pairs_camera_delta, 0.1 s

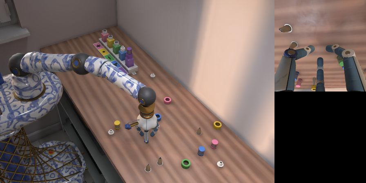R 44 203 1289, 3 73 69, 7 -68 72, 35, tips 0 -25 147, 22 13 147, -22 13 147. Base. Camera 1110, 1 -73 -69

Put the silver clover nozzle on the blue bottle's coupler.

position x=+0 y=+0 z=+0 rotation rx=+0.1 ry=+0.0 rz=+0.0 grip=-1 thumb thumb_x=+0 thumb_y=+0 thumb_z=+0 index index_x=+0 index_y=+0 index_z=+0 middle middle_x=+0 middle_y=+0 middle_z=+0 | base forward=+0 left=-35 turn_left=+0.0
